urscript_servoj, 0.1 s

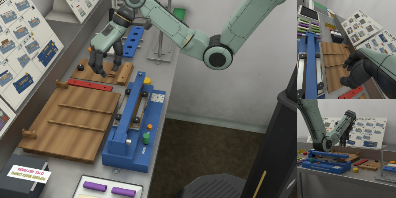R joints -36 16 107 28 -97 -38, 429 395 178, -4 0 -100, 8 100 0, 32, tips 19 31 149, 31 81 150, 8 82 150, -13 48 79. Torso joints 798. Base. Camera -379 912 855, 57 -50 -65, -63 -77 4
servoj([-0.6358, 0.2801, 1.8681, 0.4962, -1.6949, -0.6643])
rq_move(185)
set_thumb([0.019, 0.031, 0.149])
set_index([0.031, 0.081, 0.150])
set_middle([0.008, 0.082, 0.150])
set_ring([-0.013, 0.048, 0.079])
set_torso([0.798])
set_base([0.000, 0.000, 0.0000])

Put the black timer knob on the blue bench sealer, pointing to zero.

servoj([-0.6360, 0.2723, 1.8850, 0.4143, -1.6465, -0.5465])
set_index([0.031, 0.082, 0.150])
set_middle([0.008, 0.082, 0.149])
set_base([0.000, 0.000, 0.0001])
